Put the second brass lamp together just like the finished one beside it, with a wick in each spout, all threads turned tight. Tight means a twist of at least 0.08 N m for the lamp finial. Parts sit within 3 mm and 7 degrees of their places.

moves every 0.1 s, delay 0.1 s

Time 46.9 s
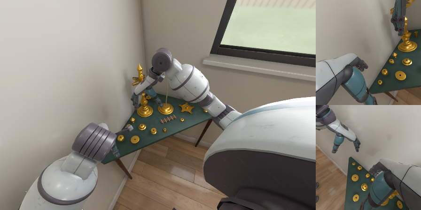C546 R487610357521597487403522509119t521486652i530630654m506630654e591614340 L443628311500600500566500425119t521513652i530370654m506370654e401634213 E459546

R500471500e520446508 L500471500501500501500e539496494
R500474500500500501500e517452504 L500474500e538494494
R500480500e515459500 L500481499e536492491
R500489499499500500500e513464496 L501489499499500500500e537493487
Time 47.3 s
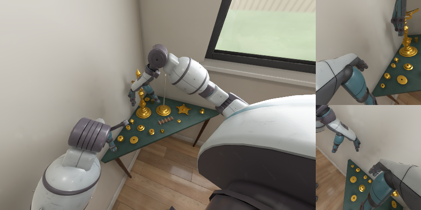C546 R482608362520597488403521509119t521486652i530630654m506630654e594602350 L437626316499600501566501425119t521514652i530370654m506370654e411642217 E459546

R501499499498500499500e512471496 L502499498e538498485
R501505499e508485497 L502506498499500500500e528504490
hold
hold
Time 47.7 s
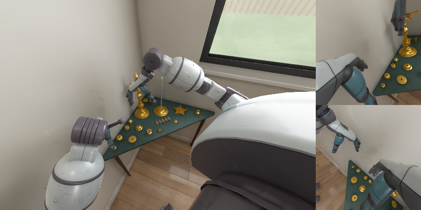C546 R477615367521597486403523508119t521486652i530630654m506630654e593599354 L433633321500600500566499425119t521514652i530370654m506370654e421650217 E459546

hold
hold
B500499499
B499496497
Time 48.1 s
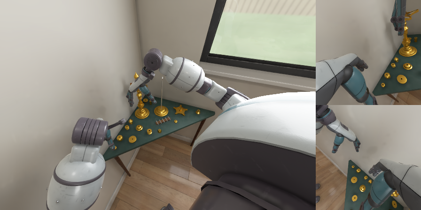C546 R477614367521597486403522509119t521486652i530630654m506630654e594598354 L433633321500600500566500425119t521514652i530370654m506370654e422650217 E459546

B499491495
B498487492
B498482489
B497478487
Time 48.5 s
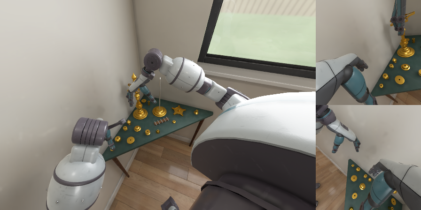C546 R478614367521597487403522509119t521486652i530630654m506630654e594598354 L434633321500600500566500425119t521514652i530370654m506370654e422650217 E459546

B497475485
B496473483
B496470481
B495467480
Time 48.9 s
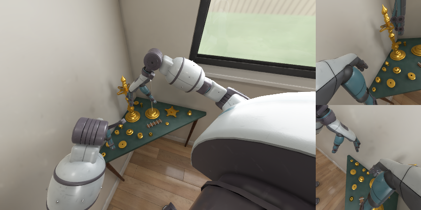C546 R477614367521597486403522509119t521486652i530630654m506630654e594598354 L434633321500600500566500425119t521514652i530370654m506370654e422650217 E459546

B495465479
B495463477
B495462476
B495462477
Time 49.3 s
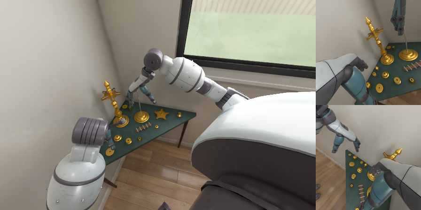C546 R477614367521597486403522509119t521486652i530630654m506630654e594598354 L433633321500600500566500425119t521514652i530370654m506370654e422650217 E459546

B494462477
B494463477
B495464477
B495466479
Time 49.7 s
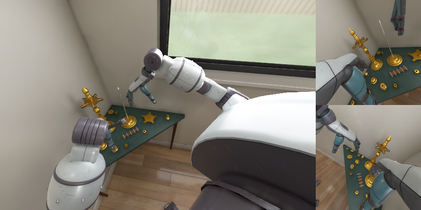C546 R477614367521597486403522509119t521486652i530630654m506630654e594598353 L433633321500600500566500425119t521514652i530370654m506370654e422650217 E459546

B496467480
B496470481
B496473483
B497476486
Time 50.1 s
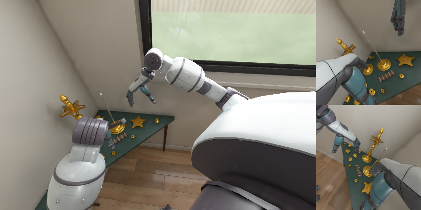C546 R477614367521597486403522509119t521486652i530630654m506630654e594598353 L433632321500600500566500425119t521514652i530370654m506370654e422650216 E459546

B497480488
B498484490
B499488492
B499492495
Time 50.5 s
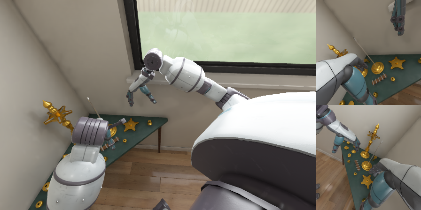C546 R477614367520597486403522509119t521486652i530630654m506630654e593598353 L433632321500600500566500425119t521514652i530370654m506370654e421650217 E459546

hold
hold
hold
hold
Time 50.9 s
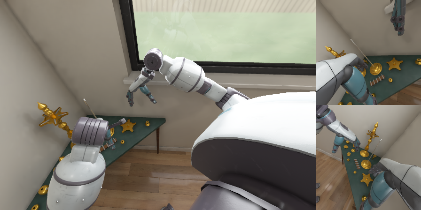C546 R477614367521597486403522509119t521486652i530630654m506630654e593598354 L433632321500600500566500425119t521514652i530370654m506370654e421650217 E459546

hold
hold
E505500
E525501
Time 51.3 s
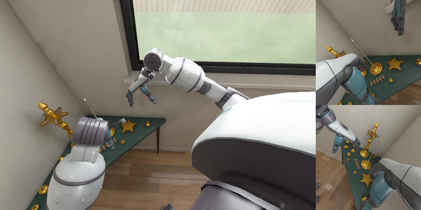C546 R477614367521597486403522509119t521486652i530630654m506630654e594598354 L433632321500600500566500425119t521514652i530370654m506370654e422650217 E459546

E556503
E590505
E615506
E626506
